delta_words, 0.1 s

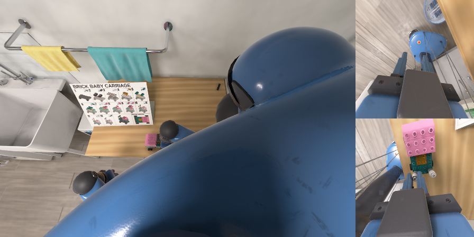R -71 697 163, -17 99 0, 2 1 100, 15. L -329 735 -21, 0 100 0, 78 0 62, 40. Base. Head -38 66. Camera 825, 0 91 41, 100 0 0

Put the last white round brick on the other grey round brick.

R right 1 down 3 tipaway 0 close 14 B500500500
